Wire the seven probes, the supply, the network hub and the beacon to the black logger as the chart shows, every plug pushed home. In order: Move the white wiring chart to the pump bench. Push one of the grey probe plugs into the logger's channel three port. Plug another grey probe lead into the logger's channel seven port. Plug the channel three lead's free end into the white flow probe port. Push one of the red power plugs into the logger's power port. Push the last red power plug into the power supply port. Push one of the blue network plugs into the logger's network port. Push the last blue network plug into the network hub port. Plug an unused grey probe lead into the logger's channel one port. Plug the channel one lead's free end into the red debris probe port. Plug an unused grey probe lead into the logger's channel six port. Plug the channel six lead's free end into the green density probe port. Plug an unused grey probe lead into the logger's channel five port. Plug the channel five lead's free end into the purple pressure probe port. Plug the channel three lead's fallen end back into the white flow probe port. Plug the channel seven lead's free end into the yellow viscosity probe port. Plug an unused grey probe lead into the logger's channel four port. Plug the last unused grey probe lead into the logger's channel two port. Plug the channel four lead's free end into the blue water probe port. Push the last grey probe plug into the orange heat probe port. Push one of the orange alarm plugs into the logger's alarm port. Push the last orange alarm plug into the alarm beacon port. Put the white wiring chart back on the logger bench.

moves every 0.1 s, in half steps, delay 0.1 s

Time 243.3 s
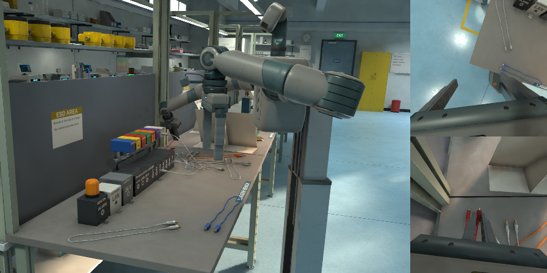C511 R457629845524582551591500458014e512536784 L506565508500600500478500598128e578516467

R565484435483472507500
R577482417479466506500
R587480402474462505500
R590478390472458504500
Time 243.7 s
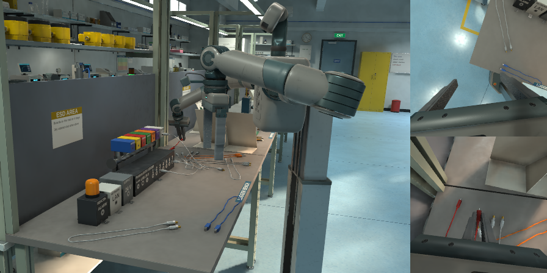C511 R469627833512588547597500475014e533528795 L506565508500600500478500598128e578516467

R592480382472458504500
R587484377471458502500
R581486372473458499500
R573490366472456497500
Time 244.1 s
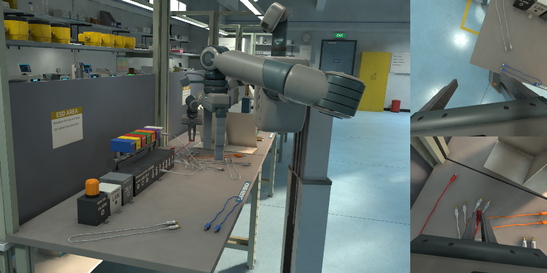C511 R485624812499594533600501501014e557521801 L506565508500600500478500598128e578516467

R565492360474456495500e561486502
R558496356473458493500e542492501
R553498353475460492500e521498501
R546498351477460492500e500500500
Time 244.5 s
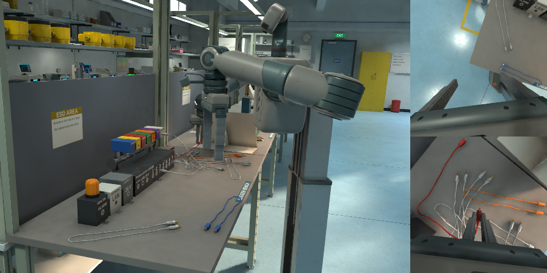C511 R496622787495598518596500528014e569517802 L506565508500600500478500598128e577516467

R538500349479460491500e479506498
R527502348483460490500
R517502350485462492500
R505504351488464493500
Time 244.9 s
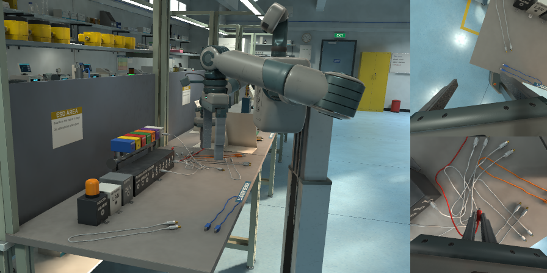C511 R502622760497600506587500550014e567518802 L506565508500600500478500598128e578516467

R495504352490466494500e385534488
R483506353495468495500
R473504354498468499500
R463508357501468502500
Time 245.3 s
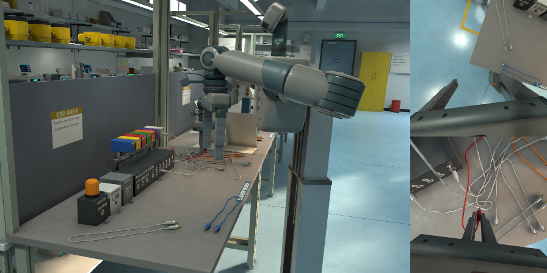C511 R500624733500600501574500567014e547524799 L506565508500600500478500598128e578516467

R457508358504470505500
R450510362507472511500e327556406
R446514363511472516500e331558389
R441516367513472524500e340558369
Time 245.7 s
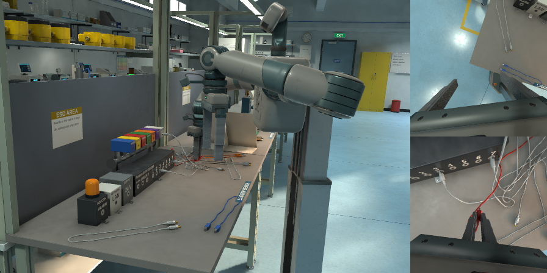C511 R492626708496600504560499580014e517534787 L506565508500600500478500598128e578516467

R435518368516472529500
R429518370518474535500
R427520371516474537500
R425520371517474541500e406556331
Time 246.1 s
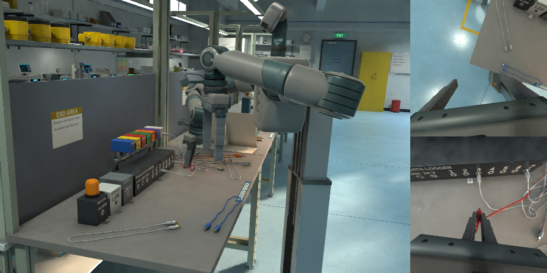C511 R479629684477597512546500589014e489545762 L506565508500600500478500598128e578516467

R424518372516474543500e423546330
R422518389513478540500e443532352
R422518413509482533500
R422520449506486523500
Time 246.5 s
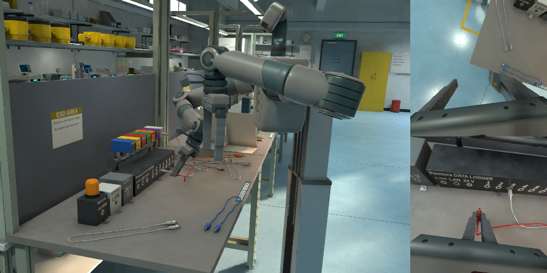C511 R465633662453587516532500595014e474554732 L506565508500600500478500598128e578516467

R422524482
R426522504500496506500e497488503
R438518515
R458512514
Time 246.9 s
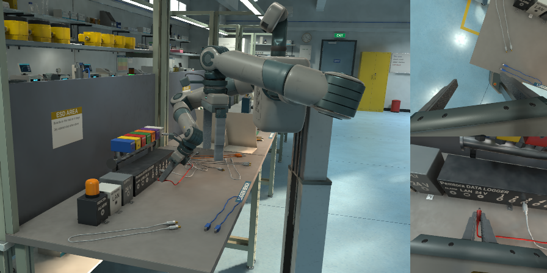C511 R451637657445582516528500596014e472555725 L506565508500600500478500598128e578516467

hold
hold
hold
hold
hold
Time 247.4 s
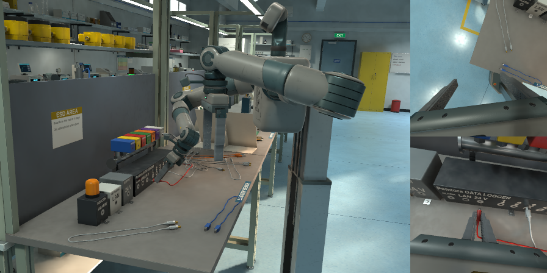C511 R447639659445582515527501596014e472554727 L506565508500600500478500598128e578516467

hold
hold
R503500503
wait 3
R488498503
R477498506
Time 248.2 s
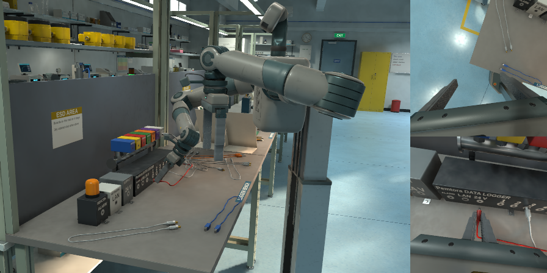C511 R447639659445582515527501596014e472554727 L506565508500600500478500598128e578516467

R467496509
R469498508
R475498507
R479498508
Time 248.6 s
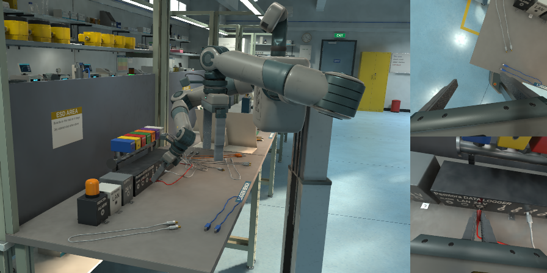C511 R442639660445582515527500596014e472553728 L506565508500600500478500598128e578516467

R479496508501500502500e496488499
R477496508
R474496509
R472496510
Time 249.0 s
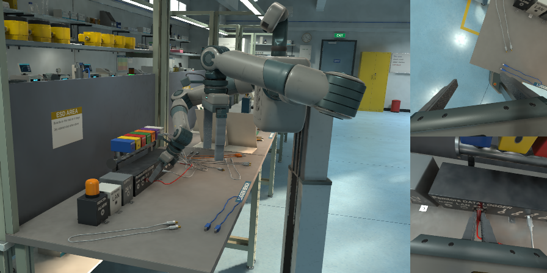C511 R440639661446583515527500596014e472551729 L506565508500600500478500598128e578516467

R475496509
hold
hold
hold
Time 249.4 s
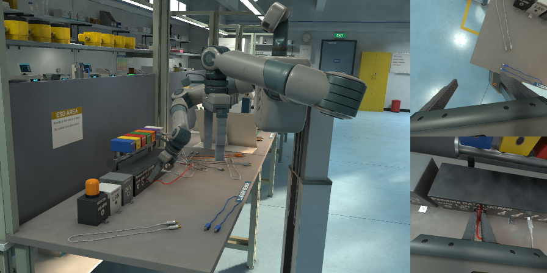C511 R439639661447583515527500596014e472550729 L506565508500600500478500598128e578516467

R474496509
R472496510
hold
hold
R481496507
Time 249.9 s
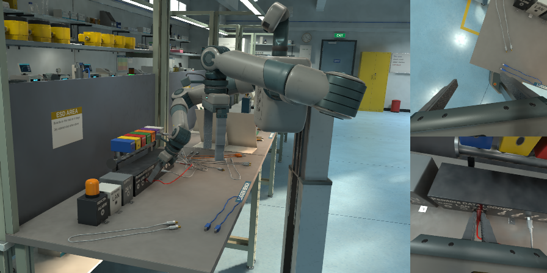C511 R439639661447584515527500596014e472550729 L506565508500600500478500598128e577516467

R491496505502500508514
R495496504
hold
hold
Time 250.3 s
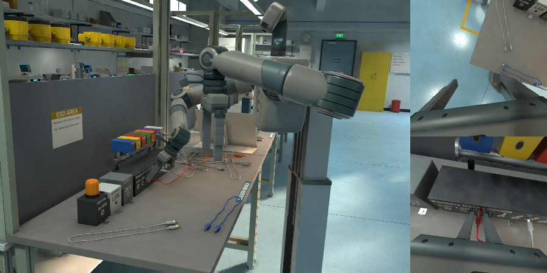C511 R438639661445582516527499596028e471551729 L505565508500600500478500598128e577516467

hold
hold
hold
R501500502
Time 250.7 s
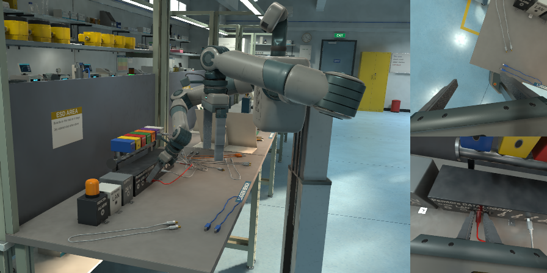C511 R439639661445582516527500596028e472551729 L506565508500600500478500598128e578516467

hold
hold
R514482498
R528464495e493484498
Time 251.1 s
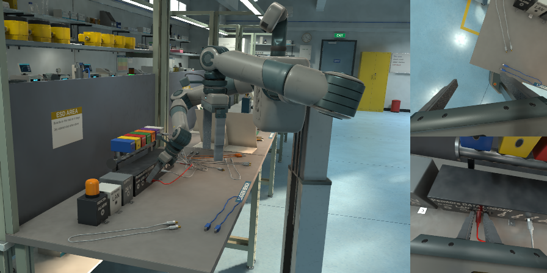C511 R439639661445582516527499596028e472551729 L506565508500600500478500598128e578516467

R545452490e492484492
R558450486e490486486
R575452488500502500500e493498483
R576450498500506500500e494498487
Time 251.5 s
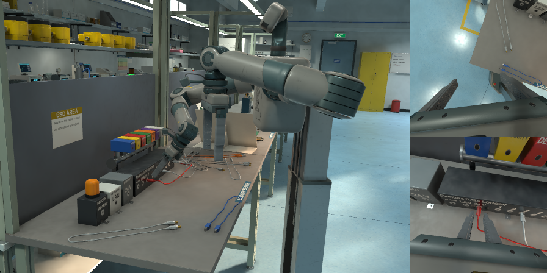C511 R447631659445582515527500596028e471549728 L506565508500600500478500598128e578516467

R543434530500510500500e498476515
R500414562500516500500e501446549
R468396588500518500500e510424574
R458394598500520500500e517414585
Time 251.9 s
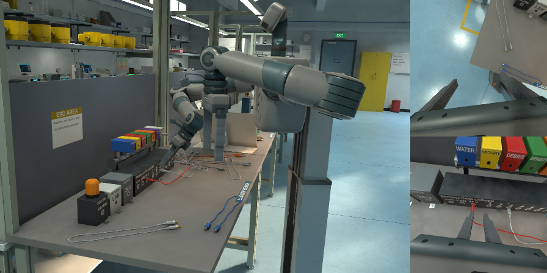C511 R453618665446582519533500594028e470545730 L506565508500600500478500598128e578516467

R459398602500522500500
R467406606500522500500
R475418613502522499500
R485430620502524499500e552444592
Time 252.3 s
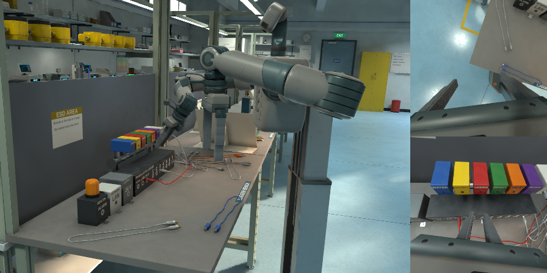C511 R445600683449582525545500589028e475530747 L506565508500600500478500598128e578516467

R495446628500526500500e563454593
R504458636501526502500e574464596
R514472643501526502500e586478597
R524484649502526499500e597488598
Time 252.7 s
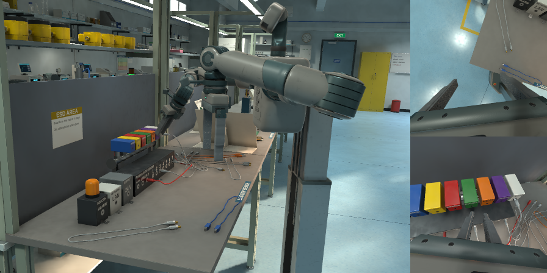C511 R444591706453582533558501581028e486522764 L506565508500600500478500598128e578516467

R529492652502528499500e601490591
R531496653500528500500e611490586
R531496653500528500500
R531498651500528500500
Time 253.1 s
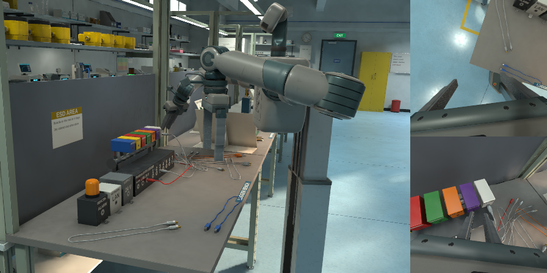C511 R449589733460582540571500570028e505519782 L506565508500600500478500598128e578516467

R528508650502526499500
R525520645502526499500
R521536639501526502500
R517548632501524502500e571506526
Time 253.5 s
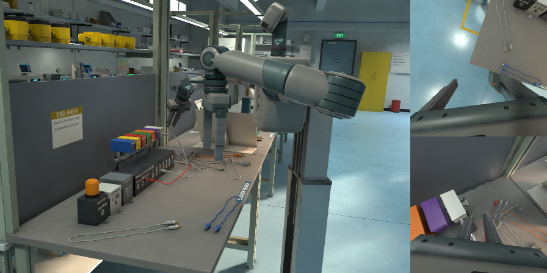C511 R454592760467582547582500558028e525520793 L506565508500600500478500598128e578516467

R514564627500524500500e552508517
R508576622502522499500e532508510
R505590617500522500500
R501596612501520502500
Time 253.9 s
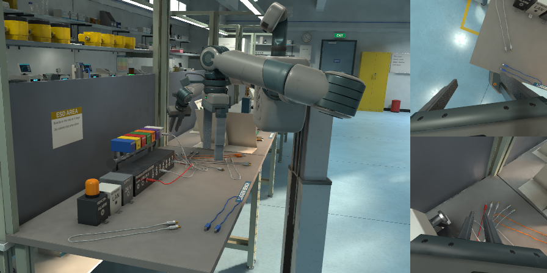C511 R456604783475582551589499545028e536521797 L506565508500600500478500598128e578516467

R503596601501520502500
R503590586501516502500
R501574558501510502500
R500558529501506502500
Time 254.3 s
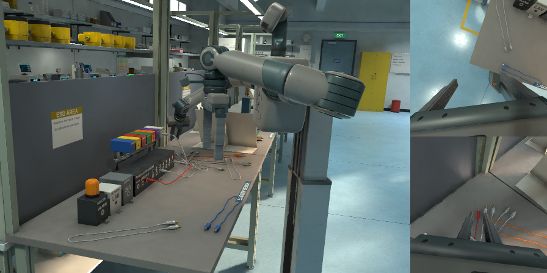C511 R456621801481582554594500534028e536525797 L506565508500600500478500598128e578516467

R500534508
R500514500500500500500
hold
hold
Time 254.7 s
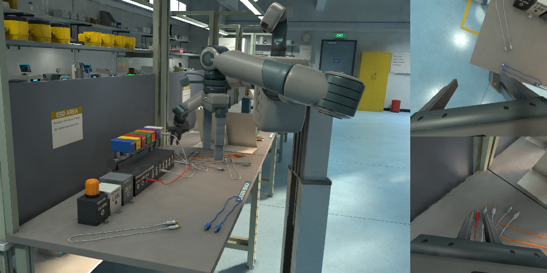C511 R456627803482582554595500532028e534527796 L506565508500600500478500598128e578516467

hold
R502498499
hold
R501498498
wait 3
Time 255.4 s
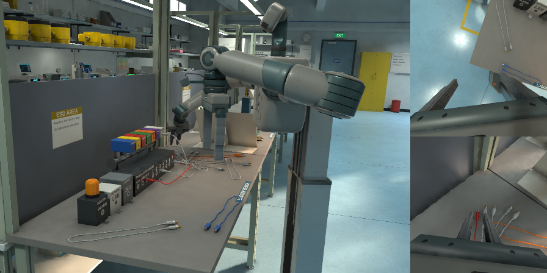C511 R456627803482582554595500532028e534527796 L506565508500600500478500598128e578516467

R499514504
R497534511500498500500
R495558520500496500500e476518490
R492570523500494500500e472520487
R493566519501494502500
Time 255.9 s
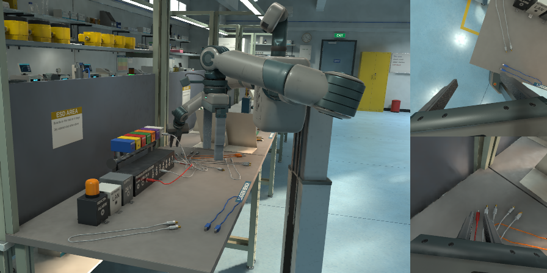C511 R455633805481582554594500533028e532529795 L506565508500600500478500598128e578516467

R497556511
R501544504
R502536501
R502522499
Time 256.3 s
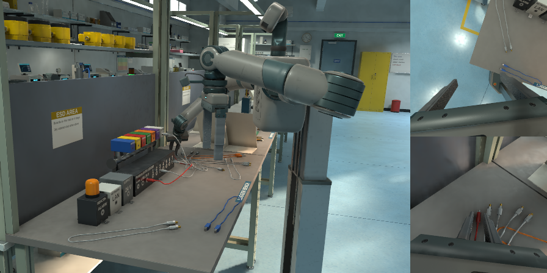C511 R454644807480582554593500536028e528533793 L506565508500600500478500598128e578516467

hold
hold
hold
R502498501500500500473
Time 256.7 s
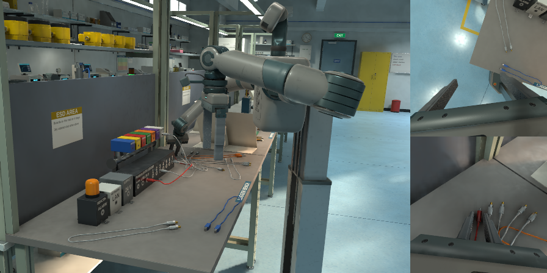C511 R454647807479582554593500536028e527535792 L506565508500600500478500598128e578516467

hold
hold
hold
R501488498
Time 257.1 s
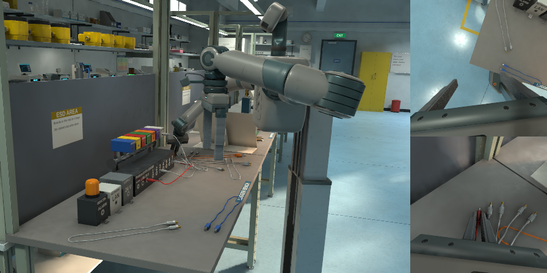C511 R454647808479582554593500536013e527535792 L506565508500600500478500598128e578516467

R504472493
R506446490
R508426485
R506418484
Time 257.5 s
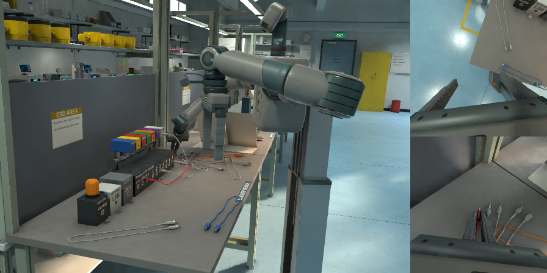C511 R454641806479582554593500536013e529533793 L506565508500600500478500598128e578516467

R506430486
R504452491
R503476495
hold
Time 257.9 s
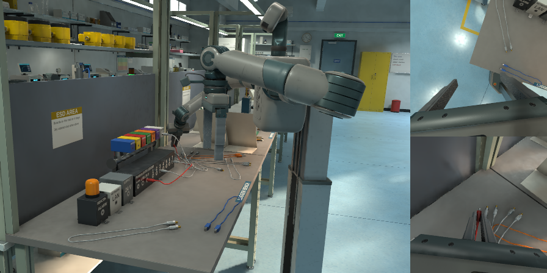C511 R455630804479582554593500536013e534528796 L506565508500600500478500598128e578516467

hold
hold
hold
R498478501496498499500
R492456500491496496500
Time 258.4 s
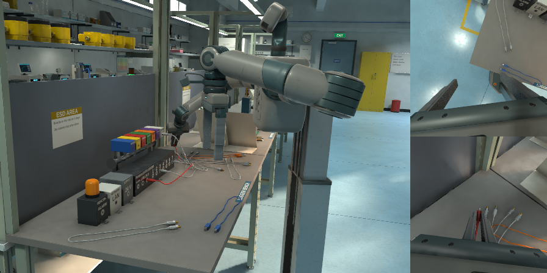C511 R455629804479582554593500536013e534528796 L506565508500600500478500598128e578516467

R482422501486492495500
R477398498483490492500e524464510
R479384498481488491500e528460511
R485384492478486489500
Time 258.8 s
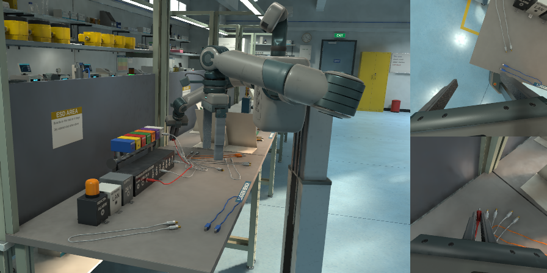C511 R452618804480586547592500540013e539524797 L506565508500600500478500598128e578516467

R502398485478484489500
R518414476478484487500
R542436470478482487500
R558454463478482487500
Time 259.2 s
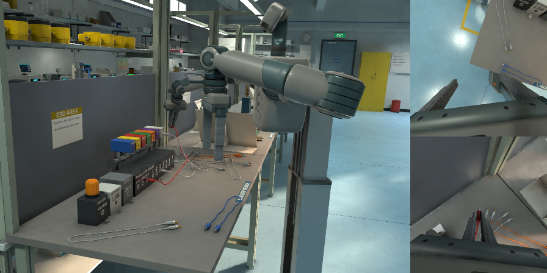C511 R451599802482593533588500548013e544518799 L506565508500600500478500598128e578516467

R581478455477480485500
R597496446479480485500
R613516436479478485500
R622530429481478484500
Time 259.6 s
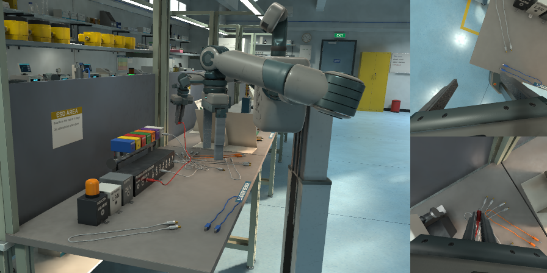C511 R464594794487597518581500559013e555517801 L506565508500600500478500598128e578516467

R619538420481478484500
R607540413484478486500
R592542402486478487500e531504498
R575544397491478488500e508506498
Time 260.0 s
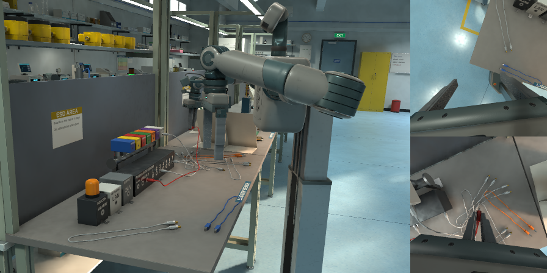C511 R484599780493600507572500569013e568517802 L506565508500600500478500598128e578516467

R558544387493478489500e481506499
R544544378494480491500e454506500
R528544368495480495500
R515544363497482497500
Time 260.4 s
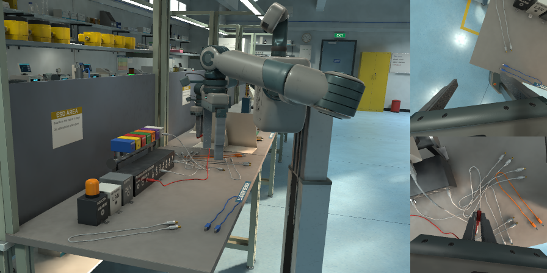C511 R495607760499600502562500578013e566518802 L506565508500600500478500598128e578516467

R503542358498482501500
R496540356498482501500e354524473
R492538355499482502500e340526459
R486532357501482504500
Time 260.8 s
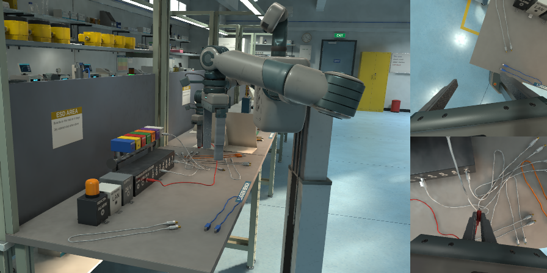C511 R496616735500600501553499585013e545522799 L506565508500600500478500598128e578516467

R479528356502484508500
R474524358503484510500
R469518357503484512500
R463514357504486514500e343548373
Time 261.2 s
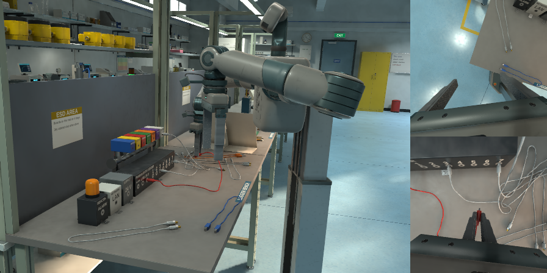C511 R493621709496600503543499590013e514529787 L506565508500600500478500598128e578516467

R457510356504486515500e352540360
R453506357504486515500
R451506360505488517500
R449506360505490519500
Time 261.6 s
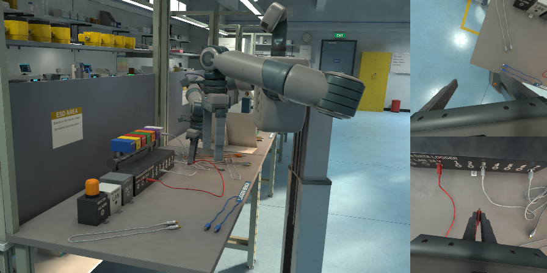C511 R485624683487599505535500594013e486537762 L506565508500600500478500598128e578516467

R448508361506490521500e418532336
R444510362506492523500e431524337
R440514363506494523500e446522339
R438516365505494526500e463526342
